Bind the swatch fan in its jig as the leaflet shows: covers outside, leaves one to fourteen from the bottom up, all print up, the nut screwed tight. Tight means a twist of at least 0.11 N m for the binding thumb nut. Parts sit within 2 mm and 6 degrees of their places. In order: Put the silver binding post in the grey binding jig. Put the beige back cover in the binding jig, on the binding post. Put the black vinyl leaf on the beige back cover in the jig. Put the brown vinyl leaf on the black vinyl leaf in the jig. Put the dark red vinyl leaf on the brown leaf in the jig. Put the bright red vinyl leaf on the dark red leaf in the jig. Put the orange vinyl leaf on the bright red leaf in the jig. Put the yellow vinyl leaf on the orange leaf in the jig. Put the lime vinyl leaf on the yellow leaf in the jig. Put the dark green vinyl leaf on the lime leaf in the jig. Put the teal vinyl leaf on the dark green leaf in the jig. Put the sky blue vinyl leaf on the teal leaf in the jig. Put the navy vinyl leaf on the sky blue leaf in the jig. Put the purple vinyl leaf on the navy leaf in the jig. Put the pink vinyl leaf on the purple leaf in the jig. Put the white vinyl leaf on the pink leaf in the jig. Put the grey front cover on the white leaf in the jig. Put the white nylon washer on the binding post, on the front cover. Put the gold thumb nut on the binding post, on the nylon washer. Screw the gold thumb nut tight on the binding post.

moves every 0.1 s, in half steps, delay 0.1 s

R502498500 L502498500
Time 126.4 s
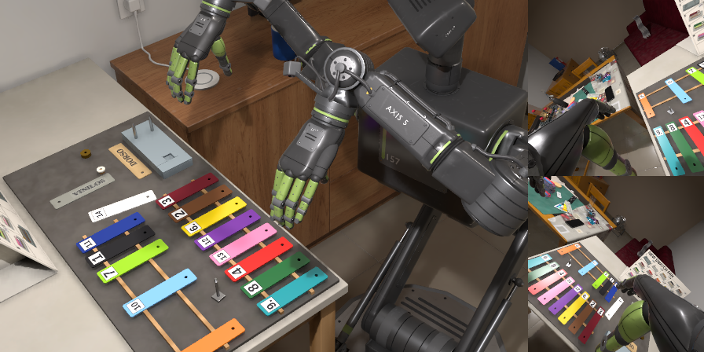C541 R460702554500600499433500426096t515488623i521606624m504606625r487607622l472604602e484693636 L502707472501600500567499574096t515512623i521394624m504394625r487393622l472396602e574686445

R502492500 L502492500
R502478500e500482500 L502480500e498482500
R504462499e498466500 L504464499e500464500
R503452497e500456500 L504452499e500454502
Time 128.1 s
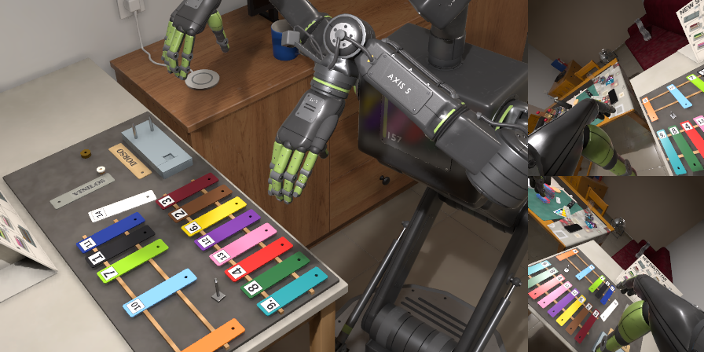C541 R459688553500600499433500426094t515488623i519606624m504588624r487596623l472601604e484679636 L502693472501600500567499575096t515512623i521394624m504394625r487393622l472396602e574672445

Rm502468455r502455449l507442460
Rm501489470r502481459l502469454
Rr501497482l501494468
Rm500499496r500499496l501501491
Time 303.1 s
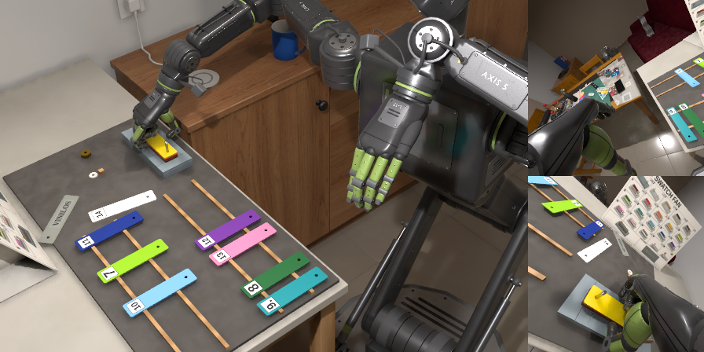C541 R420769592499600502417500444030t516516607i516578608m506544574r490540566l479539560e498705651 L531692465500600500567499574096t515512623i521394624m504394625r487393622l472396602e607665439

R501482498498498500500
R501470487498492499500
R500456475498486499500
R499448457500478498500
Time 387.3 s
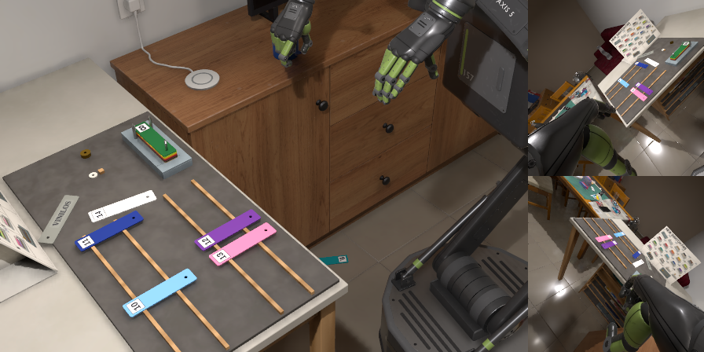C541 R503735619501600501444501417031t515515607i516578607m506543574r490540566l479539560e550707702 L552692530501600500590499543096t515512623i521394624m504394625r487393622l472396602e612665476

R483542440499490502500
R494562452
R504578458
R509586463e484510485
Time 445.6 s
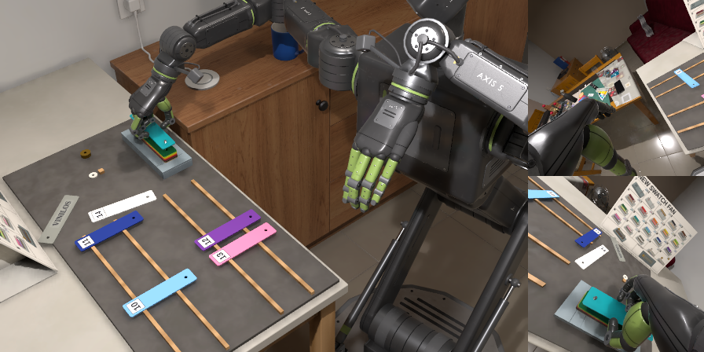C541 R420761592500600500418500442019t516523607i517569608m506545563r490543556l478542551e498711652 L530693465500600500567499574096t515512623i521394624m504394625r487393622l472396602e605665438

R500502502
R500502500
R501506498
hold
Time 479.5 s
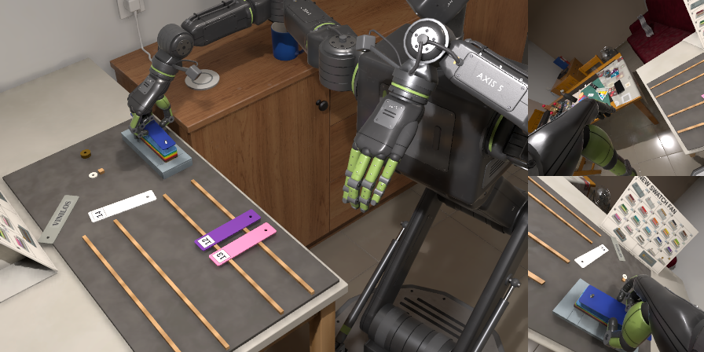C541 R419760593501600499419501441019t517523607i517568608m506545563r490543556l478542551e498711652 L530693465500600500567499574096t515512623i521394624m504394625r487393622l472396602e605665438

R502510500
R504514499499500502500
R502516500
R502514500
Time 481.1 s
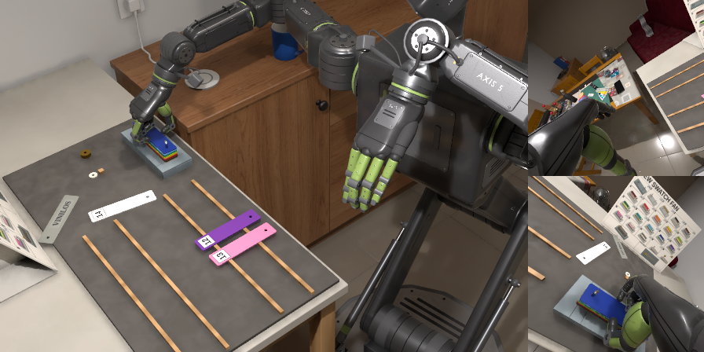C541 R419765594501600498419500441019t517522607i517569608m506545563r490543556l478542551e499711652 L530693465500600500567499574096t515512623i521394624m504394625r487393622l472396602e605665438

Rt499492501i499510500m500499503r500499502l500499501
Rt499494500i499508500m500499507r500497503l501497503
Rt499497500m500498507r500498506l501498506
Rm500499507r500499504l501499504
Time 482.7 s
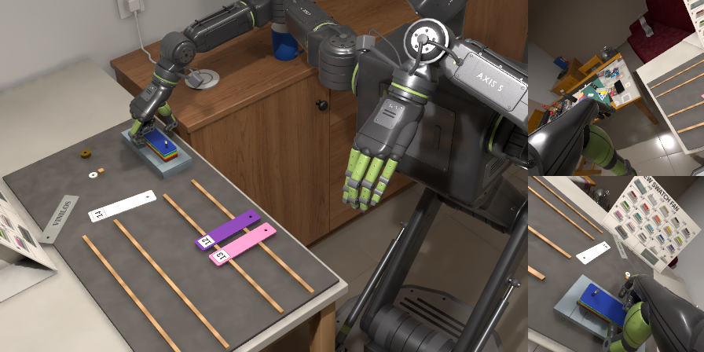C541 R419765594500600498419499441030t515515607i516578608m506543574r490540566l479540559e499711652 L530693465500600500567499574096t515512623i521394624m504394625r487393622l472396602e605665438

R515476480502488501500
R524482465502478501500
R532490455500470500500
R536496448500466498500e486508493
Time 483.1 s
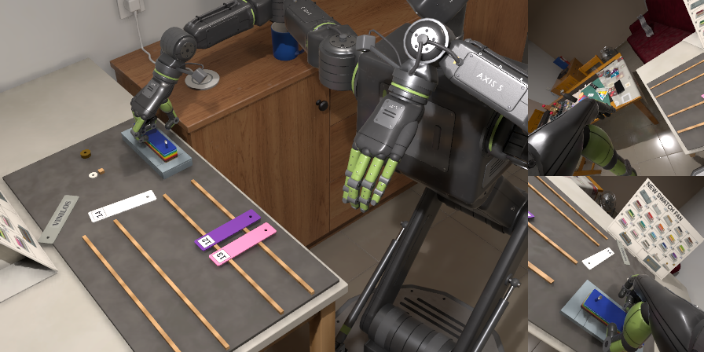C541 R423761588500600500427500431030t515515607i516578608m506543574r490540566l479540559e498711652 L530693465500600500567499574096t515512623i521394624m504394625r487393622l472396602e605665438

R538498445500466498500e486510495
R540500445500464500500e481506490
R540500447500464500500
R540498445500464500500
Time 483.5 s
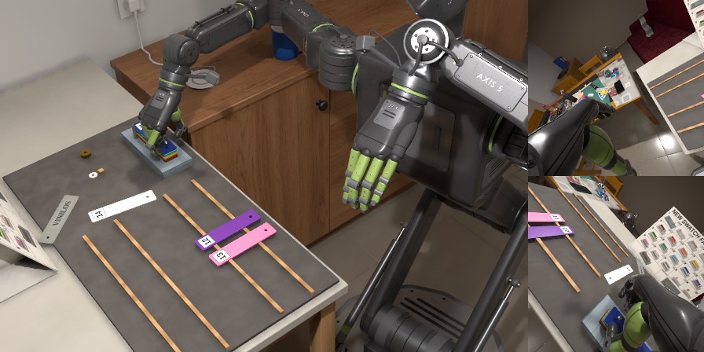C541 R431761577500600500448500415030t515515607i516578608m506543574r490540566l479540559e494712650 L530693465500600500567499574096t515512623i521394624m504394625r487393622l472396602e605665438

R538500447500464498500
R538500447500464498500
R540498447500464500500
R540498447500464500500
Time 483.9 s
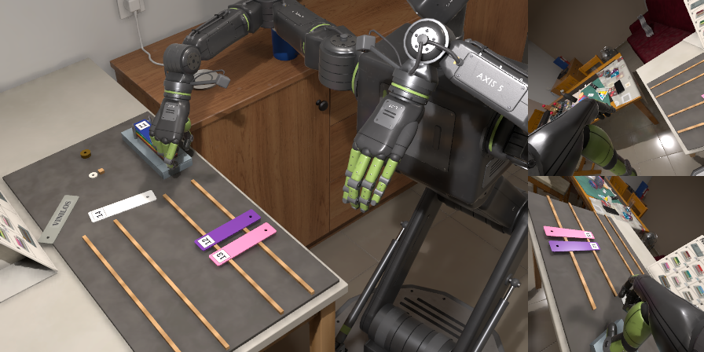C541 R438761567500600500470500405030t515515607i516578608m506543574r490540566l479540559e490712648 L530693465500600500567499574096t515512623i521394624m504394625r487393622l472396602e605665438

R538498445500464498500
R538500445500464498500
R540500447500464500500
R540502447498466500500
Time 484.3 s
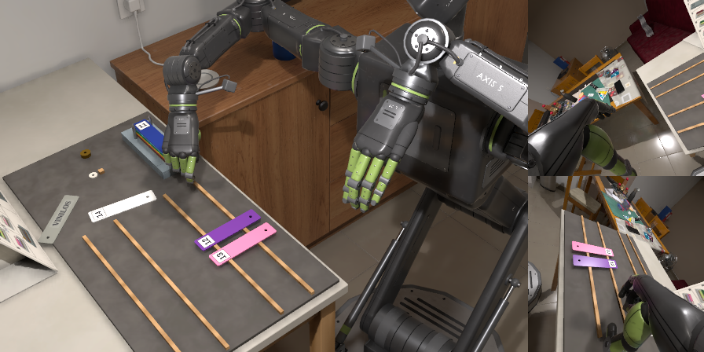C541 R447761554500600501500501400030t515515607i516578608m506543574r490540566l479540559e479711641 L530693465500600500567499574096t515512623i521394624m504394625r487393622l472396602e605665438

R540506447498466500500
R540510447500464500500
R538512447500464500500
R538514447500464498500
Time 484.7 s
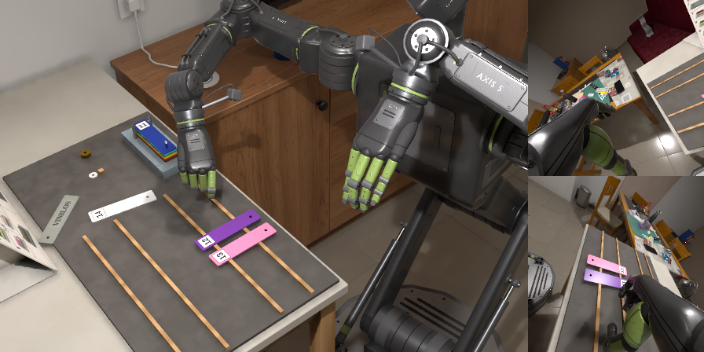C541 R456763542500600500527501404030t515515607i516578608m506543574r490540566l479540559e470710633 L530693465500600500567499574096t515512623i521394624m504394625r487393622l472396602e605665438

R540514447500464498500
R539512449500466500500
R536510454500470500500
R527508466500476500500
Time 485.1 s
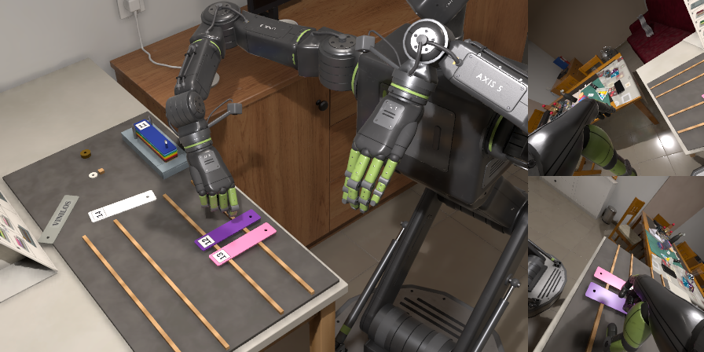C541 R463767531500600501551500414030t515515607i516578608m506543574r490540566l479540559e461711621 L530693465501600500567499574096t515512623i521394624m504394625r487393622l472396602e605665438

R517504479498484500500
R510500489
R505498497
hold
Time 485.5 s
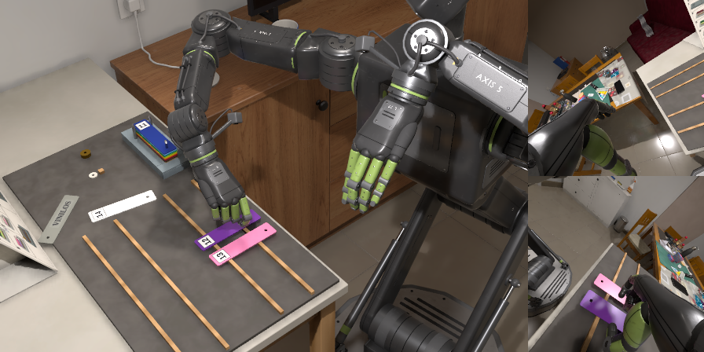C541 R466768526500600500560500420030t515515607i516578608m506543574r490540566l479540559e458711617 L530693465501600500567499574096t515512623i521394624m504394625r487393622l472396602e605665438

hold
hold
hold
hold
hold
R502498501
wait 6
R502508500t500501500i500499500
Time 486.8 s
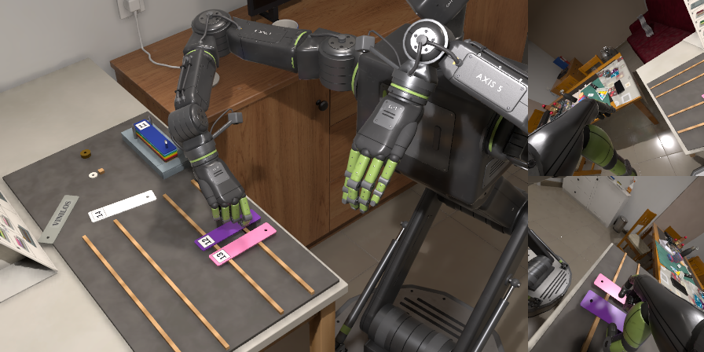C541 R466768527500600500559500420030t515515607i516578608m506543574r490540566l479540559e459711617 L530693465501600500567499574096t515512623i521394624m504394625r487393622l472396602e605665438

R501518498t500504500i500496499m500500498r500500498l500500499
R500528498502498500500t500501500i500499500m500501500r500499500l500499500
R500530500t501504499i501497499m500500499r500500499l500500499e494500491
R502524500t501500499i500501500m500500501r500500501l500500501e497500495
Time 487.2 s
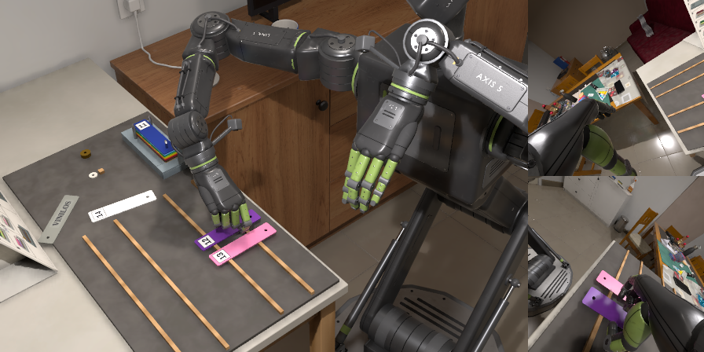C541 R466774526501600501560500420027t516518607i516576608m506544573r490540565l479539559e458712616 L530693465501600500567499574096t515512623i521394624m504394625r487393622l472396602e605665438

R502512500e498498499
R502504500m500500501r500500501
hold
hold
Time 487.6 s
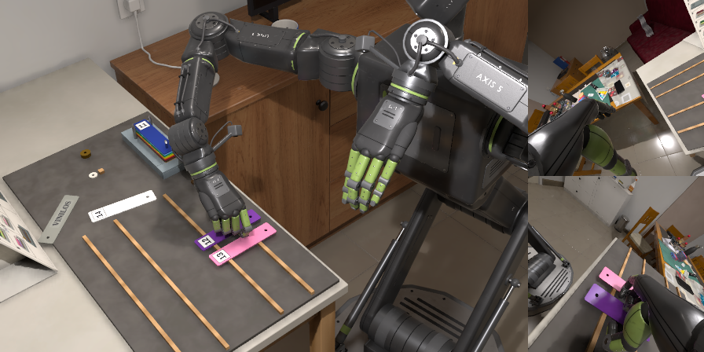C541 R466776526500600501560500420027t517518606i516576607m506544574r490540566l478539560e458712615 L530693465501600500567499574096t515512623i521394624m504394625r487393622l472396602e605665438

hold
Rt500505500i500495500
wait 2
Ri500495500
Ri500495500
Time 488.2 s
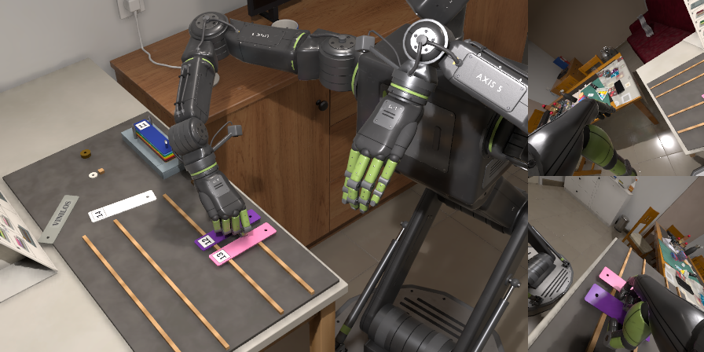C541 R466776526500600501560500420020t516522606i517572607m506544574r490540566l478539560e458712615 L530693465501600500567499574096t515512623i521394624m504394625r487393622l472396602e605665438

Rt500499500
Ri500499500
Rt500503499i500498499m500500499r500500499l500500499
Rt501506498i501496498m500500497r500500497l501500497
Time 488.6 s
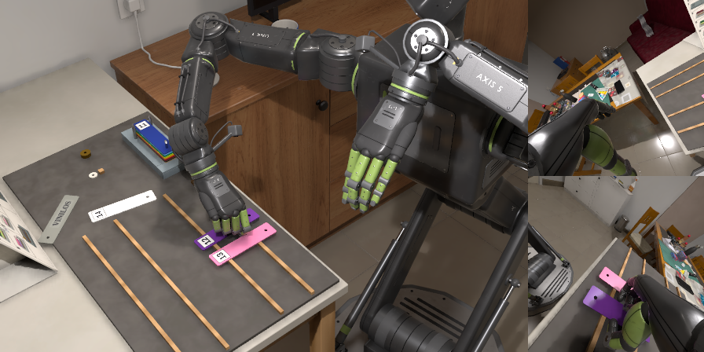C541 R466776526500600501560500420019t516522607i517568608m506544574r490540566l478539559e458712615 L530693465501600500567499574096t515512623i521394624m504394625r487393622l472396602e605665438

Ri501495498
Rt500506498i501493497m500500497r500500497
Rm500500497r500500497l501500498
Rm500500497l501500498
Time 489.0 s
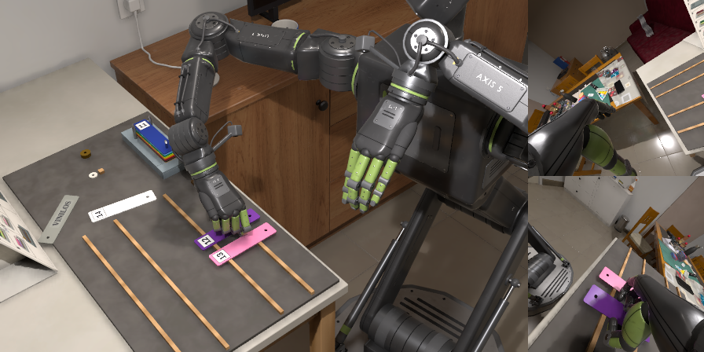C541 R466776526500600501560500420019t517523607i517569608m506544570r490540562l479539556e458712615 L530693465501600500567499574096t515512623i521394624m504394625r487393622l472396602e605665438

Rm500500497r500500497l500500498
Rm500500497r500500497l500500498
hold
Ri501493498m500500497r500501497l500501498
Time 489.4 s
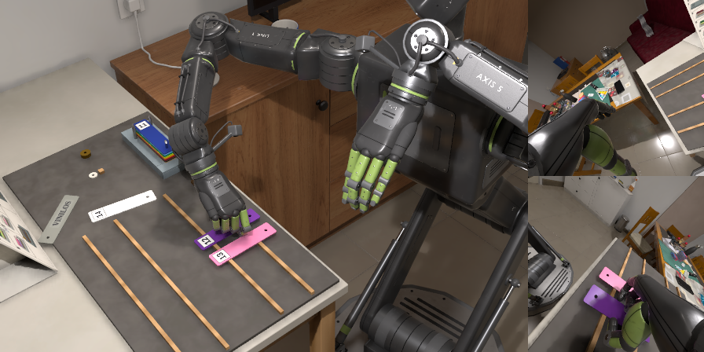C541 R466776526500600501560500420019t517523607i517569608m506544566r490540559l479539554e458712615 L530693465501600500567499574096t515512623i521394624m504394625r487393622l472396602e605665438

hold
hold
R502492500m500501498r499501499l500501499
R500484502498502500500
R496472509499508502500
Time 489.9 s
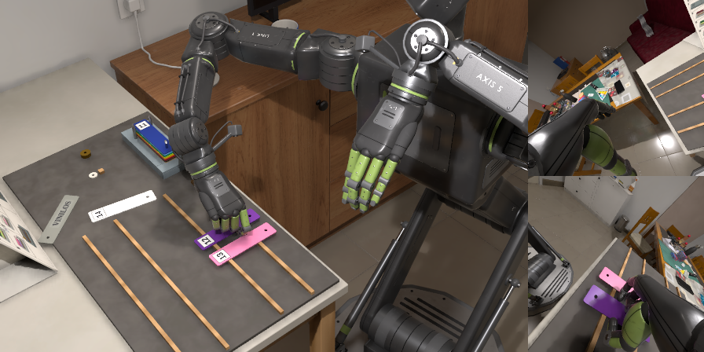C541 R466775526500600500560500420019t517523607i517569608m506544564r490541557l478541552e458711616 L530693465501600500567499574096t515512623i521394624m504394625r487393622l472396602e605665438

R490462519500514502500i502492497r500502499l500501499
R480456534500522500500
R470456545500530500500
R465458550500534500500
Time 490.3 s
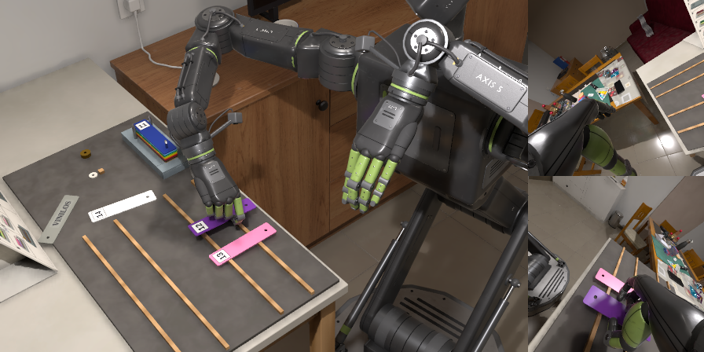C541 R463768530500600500551500414019t517523607i518569608m506545563r490543556l478542551e462711622 L530693465501600501567499574096t515512623i521394624m504394625r487393622l472396602e605665438

R464460552500536500500
R464460552500538500500
R466460552500536500500
R466466552500536502500
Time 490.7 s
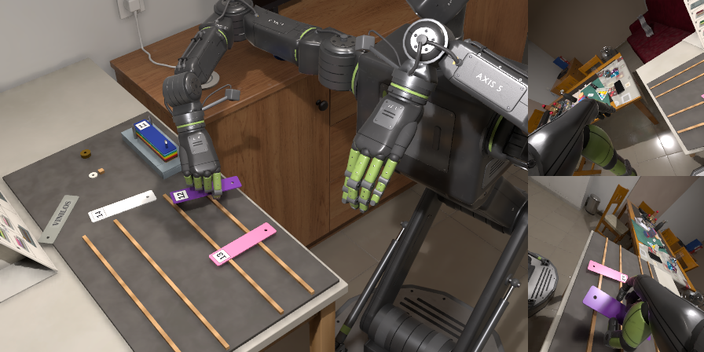C541 R454759543500600500523499403019t517523607i518569608m506545563r490543556l478542551e474711637 L530693465501600500567499574096t515512623i521394624m504394625r487393622l472396602e605665438

R464474552502538501500
R464484552502536500500e541514531
R464494552500536500500e538510528
R464498552500536500500e540508527
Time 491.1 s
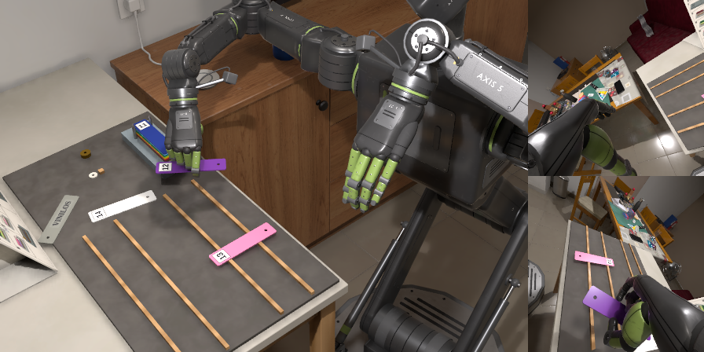C541 R446754555500600500496500400019t517523607i518569608m506545563r490543556l478542551e483713644 L530693465500600500567499574096t515512623i521394624m504394625r487393622l472396602e605666438

R464498554502536501500
R464496552502536501500
R464498552500538502500
R463498551500536500500
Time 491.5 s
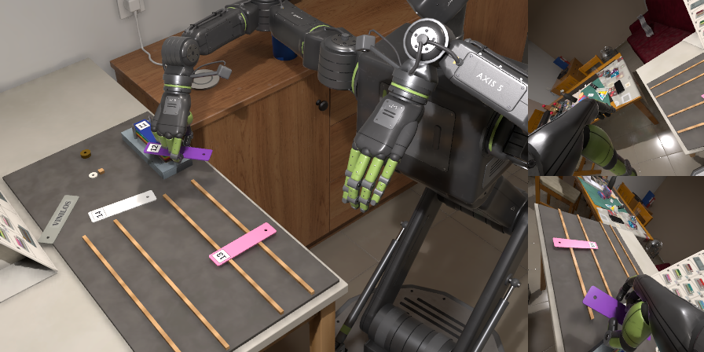C541 R437754567500600500468500405019t517523607i518569608m506545563r490543556l478542551e491713648 L530693465500600500567499574096t515512623i521394624m504394625r487393622l472396602e605665438

R464498552500536500500
R462496553500536502500
R464496552500536502500e518502508
R464498552502538501500e514504505
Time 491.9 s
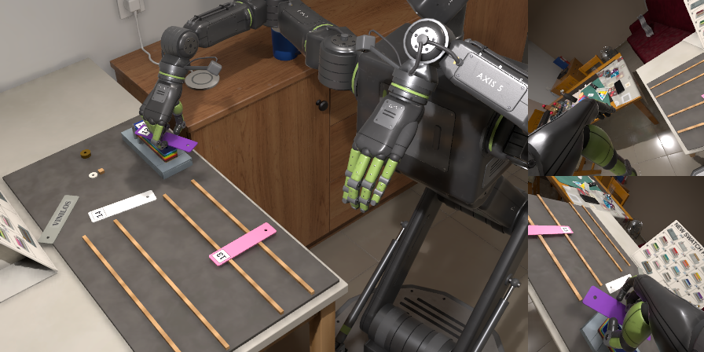C541 R429754579500600500443500418019t517523607i518569608m506545563r490543556l478542551e496713651 L530693465500600500567499574096t515512623i521394624m504394625r487393622l472396602e605665438

R465498550502536501500
R468500545500532500500
R472504538500528500500
R482506525500518502500
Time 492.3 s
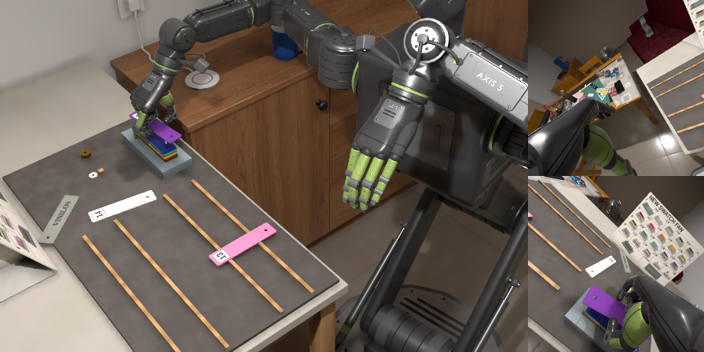C541 R421755590500600500424500435019t517523607i518569608m506545563r490543556l478542551e498713652 L530693465500600500567499574096t515512623i521394624m504394625r487393622l472396602e605665438

R491506513500510502500
R499504502
R502500500
hold
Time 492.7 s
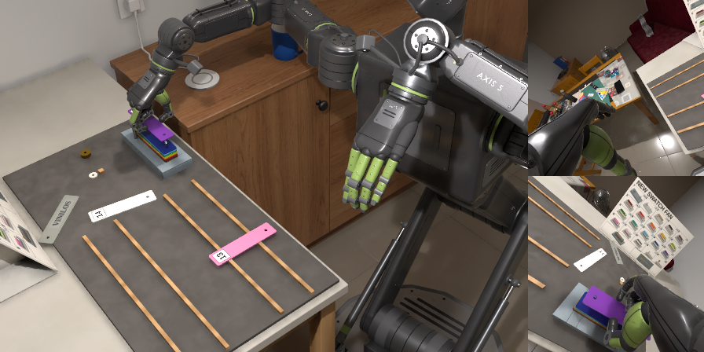C541 R419756592500600500420500441019t517523607i518569608m506545563r490543556l478542551e499713652 L530693465500600500567499574096t515512623i521394624m504394625r487393622l472396602e605665438

hold
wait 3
R499498496
hold
R501498498
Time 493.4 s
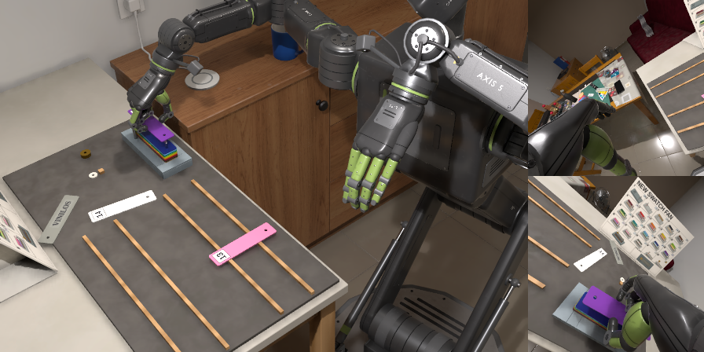C541 R419756592500600500420500440019t517523607i518569608m506545563r490543556l478542551e498713652 L530693465500600500567499574096t515512623i521394624m504394625r487393622l472396602e605665438

hold
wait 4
R502502500500502500500
R502506500500504500500
R502508500
